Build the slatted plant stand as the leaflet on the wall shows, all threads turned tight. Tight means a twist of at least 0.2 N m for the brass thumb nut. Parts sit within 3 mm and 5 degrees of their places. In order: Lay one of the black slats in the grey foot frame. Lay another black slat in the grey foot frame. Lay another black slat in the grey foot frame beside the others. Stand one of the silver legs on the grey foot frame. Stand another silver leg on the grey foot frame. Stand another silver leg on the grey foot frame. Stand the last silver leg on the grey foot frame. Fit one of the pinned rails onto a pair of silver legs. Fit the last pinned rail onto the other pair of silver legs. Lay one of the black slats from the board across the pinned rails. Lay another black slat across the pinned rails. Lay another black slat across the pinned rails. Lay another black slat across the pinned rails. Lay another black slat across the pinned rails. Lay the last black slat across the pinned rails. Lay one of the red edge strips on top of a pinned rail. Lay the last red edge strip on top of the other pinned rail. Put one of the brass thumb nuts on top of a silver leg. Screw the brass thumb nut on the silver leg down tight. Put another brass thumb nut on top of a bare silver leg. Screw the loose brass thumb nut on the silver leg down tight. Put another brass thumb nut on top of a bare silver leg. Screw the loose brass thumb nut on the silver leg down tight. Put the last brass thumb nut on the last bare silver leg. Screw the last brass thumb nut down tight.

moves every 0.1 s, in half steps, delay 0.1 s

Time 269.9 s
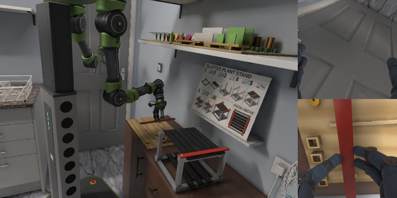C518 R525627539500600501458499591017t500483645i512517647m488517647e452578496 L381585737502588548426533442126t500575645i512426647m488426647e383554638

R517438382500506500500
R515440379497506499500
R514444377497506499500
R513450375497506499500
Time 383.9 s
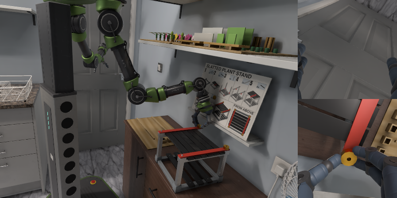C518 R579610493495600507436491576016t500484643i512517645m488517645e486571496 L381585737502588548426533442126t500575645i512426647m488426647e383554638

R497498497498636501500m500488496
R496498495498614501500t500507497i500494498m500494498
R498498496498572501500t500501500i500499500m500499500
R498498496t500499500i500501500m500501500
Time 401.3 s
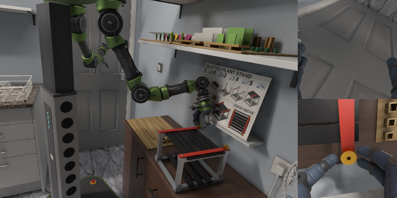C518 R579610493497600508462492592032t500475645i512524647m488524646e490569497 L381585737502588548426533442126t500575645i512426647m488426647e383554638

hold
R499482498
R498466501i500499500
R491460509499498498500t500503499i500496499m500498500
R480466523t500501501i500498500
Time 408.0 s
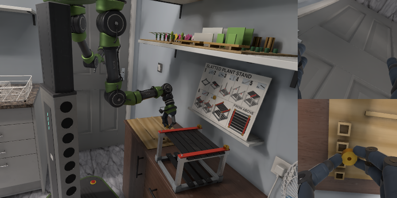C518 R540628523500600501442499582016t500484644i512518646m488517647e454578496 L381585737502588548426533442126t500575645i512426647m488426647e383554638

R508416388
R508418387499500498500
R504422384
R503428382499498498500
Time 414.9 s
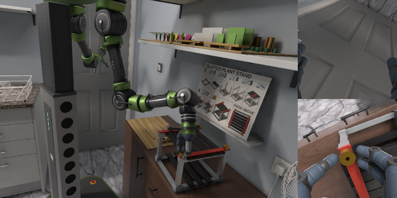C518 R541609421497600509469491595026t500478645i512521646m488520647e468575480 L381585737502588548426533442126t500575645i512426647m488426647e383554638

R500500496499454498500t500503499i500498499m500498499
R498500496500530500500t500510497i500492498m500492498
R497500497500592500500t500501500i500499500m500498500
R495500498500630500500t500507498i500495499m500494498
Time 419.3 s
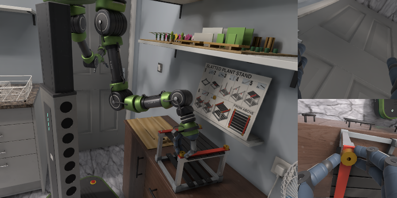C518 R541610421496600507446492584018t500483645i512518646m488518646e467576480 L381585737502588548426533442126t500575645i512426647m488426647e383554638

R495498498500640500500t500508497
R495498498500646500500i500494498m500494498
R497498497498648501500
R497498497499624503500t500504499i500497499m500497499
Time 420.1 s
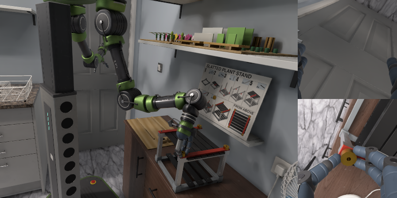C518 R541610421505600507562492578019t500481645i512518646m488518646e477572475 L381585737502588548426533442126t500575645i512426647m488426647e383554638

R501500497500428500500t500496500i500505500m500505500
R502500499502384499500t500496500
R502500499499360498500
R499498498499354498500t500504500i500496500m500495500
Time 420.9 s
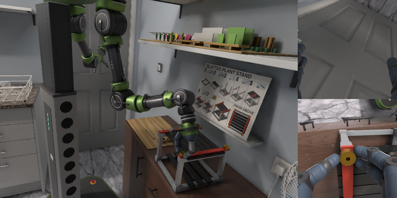C518 R541610421495600508452491587022t500480645i512519646m488519647e468575480 L381585737502588548426533442126t500575645i512426647m488426647e383554638

R497500497500562500500t500516494i500488496m500488496
R497500497500614500500t500514495i500489497m500489496
R497500497500640500500t500510497i500493498m500492497
R495498498498648501500t500509497
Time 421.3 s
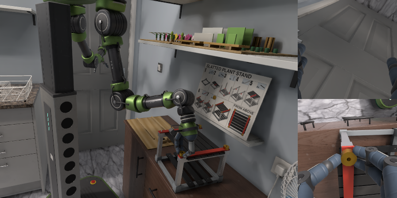C518 R541610421497600509468491594017t500483644i512517646m488517646e468575480 L381585737502588548426533442126t500575645i512426647m488426647e383554638

R495498498498650501500i500493498m500491497
R497500497499624503500t500505499i500496499m500496499
R497500497499578503500t500501500i500499500m500500501
Rt500499500i500501500m500502500
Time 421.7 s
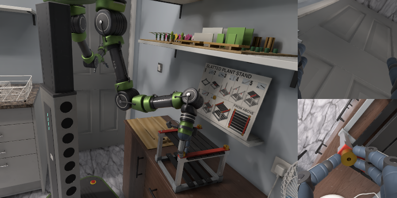C518 R541610421505600507550491586017t500483644i512517646m488517646e476573476 L381585737502588548426533442126t500575645i512426647m488426647e383554638

R497500499t500498500i500503500m500503500
R499500498500476500500t500496499i500504499m500504499
R501500497502428499500i500503500
R502500499502384499500t500498500i500503500m500503500
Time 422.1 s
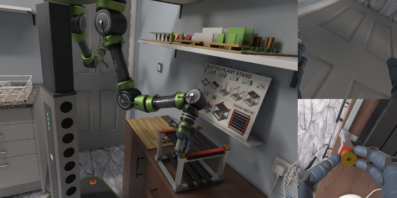C518 R541610421505600507556492582024t500479644i512520646m488520646e476573476 L381585737502588548426533442126t500575645i512426647m488426647e383554638

R501500497500360500500t500498501
R501498497499354498500t500502502i500497501m500496501
R501498497499352498500
R501498497497378497500t500504500
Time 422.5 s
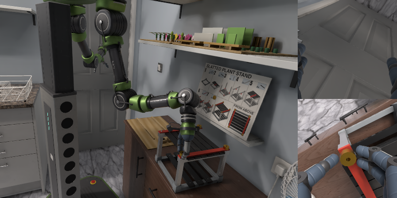C518 R541610421498600509480490597026t500478645i512521646m488521647e469575479 L381585737502588548426533442126t500575645i512426647m488426647e383554638

R501498497497424497500t500503499i500498499m500497499
R499500498499494498500t500509497i500494498m500493498
R495500498500564500500t500506498i500495498m500495498
R495500498500614500500t500507498i500495499m500495498
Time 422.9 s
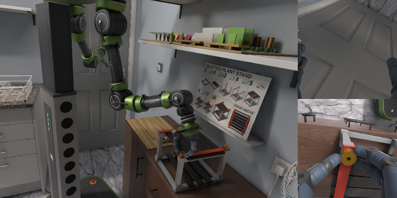C518 R541610421496600507446492584018t500482645i512518646m488517646e467576480 L381585737502588548426533442126t500575645i512426647m488426647e383554638

R495500498500638500500t500506498
R495500498500646500500
R495498498500648500500
R497498497499624503500t500503499i500498499m500498499
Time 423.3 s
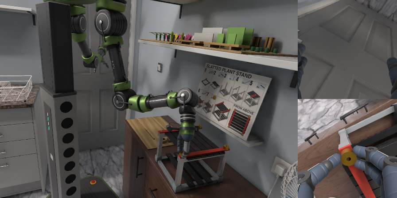C518 R541610421501600509511491599018t500482645i512518646m488517646e472574478 L381585737502588548426533442126t500575645i512426647m488426647e383554638

R498498496499578503500t500499500i500499500m500499500
Rt500498500i500501500m500501500
Rt500497500i500503500m500503500
Rt500496500i500504500m500504500
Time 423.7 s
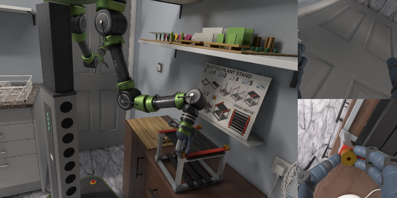C518 R541610421505600506562492578020t500481645i512518646m488518646e477572475 L381585737502588548426533442126t500575645i512426647m488426647e383554638

Ri500504500m500504500
Rt500497500i500503500m500503500
Rt500498500i500502500m500503500
R499500498500492500500
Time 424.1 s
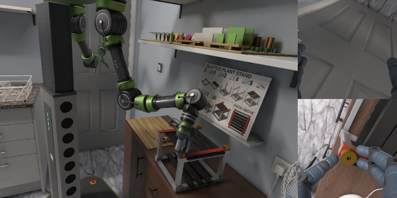C518 R541610421505600507562492578029t500477645i512523646m488522646e478572475 L381585737502588548426533442126t500575645i512426647m488426647e383554638

R500500500500452500500t500499500i500501500
R500502500500404500500
R500500500499370498500
R499500498499356498500t500503500i500496500m500496500
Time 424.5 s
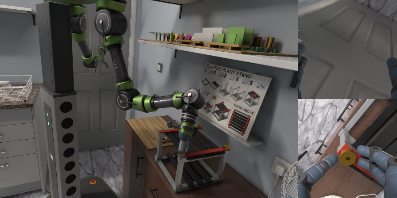C518 R541610421501600509523491597031t500476645i512524647m488524646e473574478 L381585737502588548426533442126t500575645i512426647m488426647e383554638

R499498498499354498500i500495500
R501500497499360498500t500504500m500496500
R501498497499400498500t500504500i500496500m500496500
R500500496499454498500t500501500i500498500m500499500
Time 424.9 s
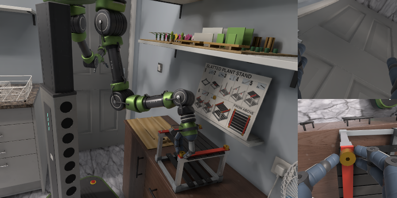C518 R541610421496600508452491587023t500479645i512519647m488520646e468575480 L381585737502588548426533442126t500575645i512426647m488426647e383554638

R498500496499530498500t500509497i500492498m500493498
R495500498500592500500t500501500i500498500m500499500
R495500498500630500500t500505499i500495499m500495499
R497500497500644500500t500509497i500493497m500493498
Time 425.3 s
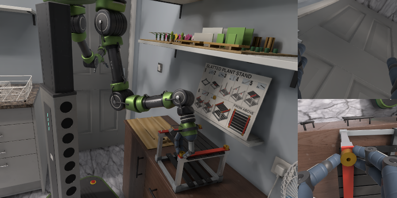C518 R541610421498600509479491597019t500481645i512517647m488517646e469575480 L381585737502588548426533442126t500575645i512426647m488426647e383554638

R497500497498648501500t500510496
R497498497498640501500t500507497i500495498m500495498
R497498497499600503500t500502500i500498500m500499500
R497498499501554502500t500498500i500501500m500501500
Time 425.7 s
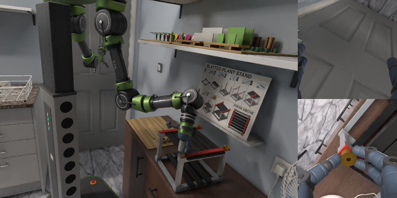C518 R540610421505600507555492583018t500482644i512517646m488517646e476573476 L381585737502588548426533442126t500575645i512426647m488426647e383554638

R499498498501520502500t500497500i500502500m500502500
R499500498500498500500t500496500i500504500m500504500
R499500498500452500500t500496500i500504500m500504500
R501500497500404500500
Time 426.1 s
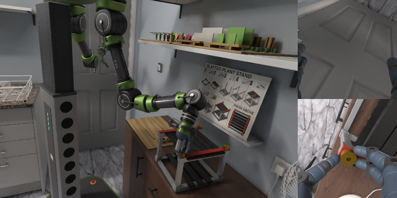C518 R541610421505600507560492579024t500479644i512519646m488520646e477572475 L381585737502588548426533442126t500575645i512426647m488426647e383554638

R501500497500368500500i500504500m500503500
R502498499499356498500t500502501i500496500m500496500
R502498499499354498500t500503501
R501498497499362498500i500496500
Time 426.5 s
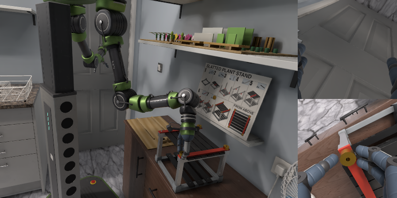C518 R541610421499600509490491599026t500477645i512521646m488521646e471574479 L381585737502588548426533442126t500575645i512426647m488426647e383554638

R500498496499400498500t500500501i500500501m500500501
R498500496499454498500t500506498i500496499m500496499
R498500496499528498500t500513495i500490497m500490497
R497500497500590500500t500517493i500486495m500487495
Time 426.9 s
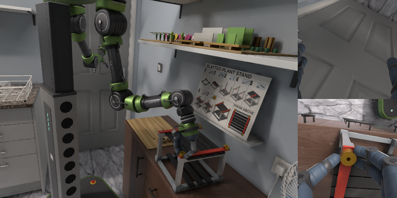C518 R541610421495600507442491581020t500481645i512518647m488518646e467576480 L381585737502588548426533442126t500575645i512426647m488426647e383554638

R495500498500630500500t500511496i500491497m500491497
R495498498500646500500t500509497
R495498498498648501500
R497498497498640501500t500507498i500494498m500494498
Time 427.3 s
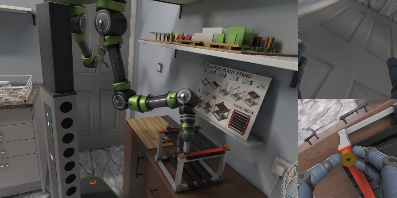C518 R541610421502600509522491597017t500482644i512516646m488516646e473574478 L381585737502588548426533442126t500575645i512426647m488426647e383554638

R497498497498600501500t500503499i500498499m500498499
R499498498498554501500t500499500i500501500m500501500
R499498498501520502500t500498500i500502500m500502500
R499500498501498502500t500497500i500503500m500503500
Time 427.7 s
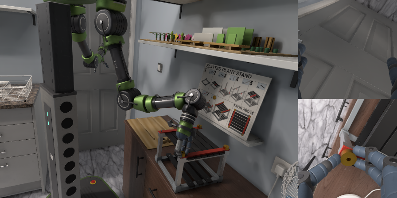C518 R540610421505600506561492579019t500481645i512517646m488518646e477572476 L381585737502588548426533442126t500575645i512426647m488426647e383554638

R499500498500452500500t500496500i500504500m500504500
R501500497500404500500t500497500
R502500499500368500500i500504500m500503500
R502498499500356500500t500502501i500496500m500496500
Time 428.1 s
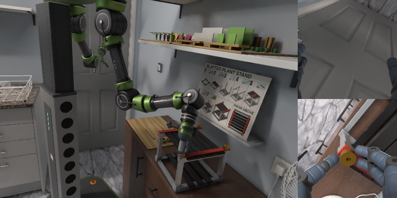C518 R541610421502600508533491594027t500477645i512521646m488521646e475573477 L381585737502588548426533442126t500575645i512426647m488426647e383554638

R500498500499354498500t500503501m500496500
R501498497498360496500
R500498496498400496500t500502500i500498500
R500500496499454498500t500509497i500494498m500494498
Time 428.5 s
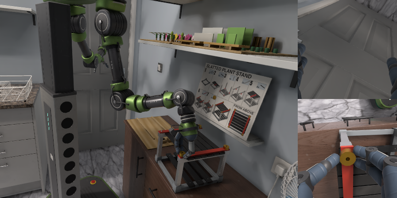C518 R541610421496600508452491587021t500479646i512518646m488518646e468575480 L381585737502588548426533442126t500575645i512426647m488426647e383554638

R498500496500530500500t500511495i500492497m500492497
R497500497500592500500t500510496
R495500498500630500500i500492498m500492498
R495498498500644500500t500507498i500494498m500493498
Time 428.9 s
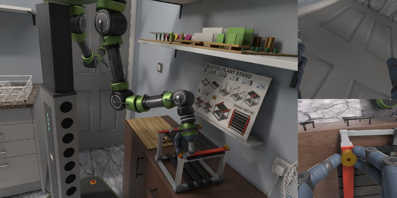C518 R541610421497600509469491595017t500482644i512516646m488517646e468575480 L381585737502588548426533442126t500575645i512426647m488426647e383554638

R495498498498648501500t500509497i500492498m500492498
R497498497498642501500t500507498i500494498m500493498
R497498497498602501500t500503499i500498499m500498499
Rt500499500i500501500m500501500
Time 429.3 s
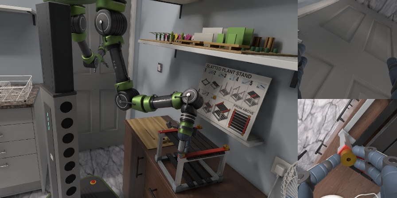C518 R540610421505600507556491583018t500482645i512516646m488517646e476573476 L381585737502588548426533442126t500575645i512426647m488426647e383554638

R499500498501518502500t500498500i500502500m500503500
Rt500497500i500503500m500503500
Rt500497500i500504500m500503500
hold
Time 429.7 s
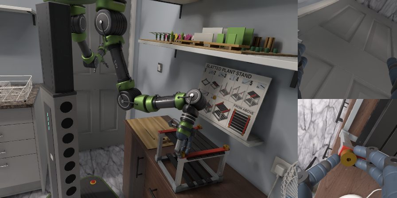C518 R540610421505600507562492578023t500479645i512519646m488520646e477572475 L381585737502588548426533442126t500575645i512426647m488426647e383554638

Ri500503500m500503500
Rt500498500i500503500
R499498498500474500500m500502500
R499498498499428498500
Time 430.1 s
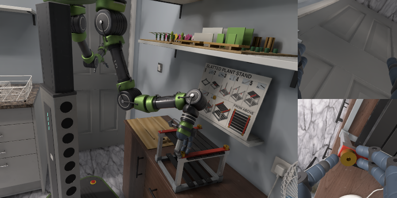C518 R541610421505600507560492580029t500477645i512523646m488523646e477572475 L381585737502588548426533442126t500575645i512426647m488426647e383554638

R499498498499384498500t500499501
R499500498500362500500t500499501
R501498497499354498500t500504500i500496500m500496500
R501498497499352498500t500505500
